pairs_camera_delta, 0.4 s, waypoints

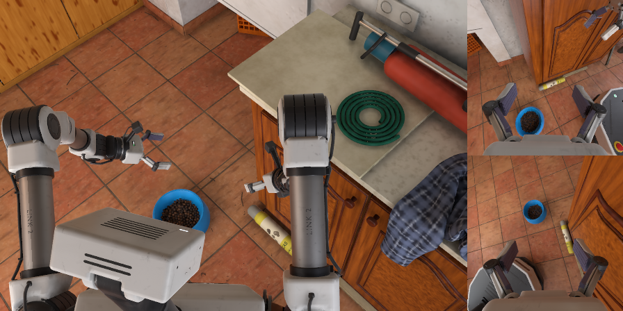R 85 72 1337, -35 7 93, 87 -35 35, 96. L -201 -13 1377, 85 5 53, 29 79 -53, 96. Camera 1807, -8 -54 -84

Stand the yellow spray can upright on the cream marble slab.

R: position x=+0 y=+3 z=+5 rotation rx=-0.2 ry=+0.3 rz=+0.3 | L: position x=+1 y=+4 z=+7 rotation rx=+0.1 ry=+0.0 rz=+0.0
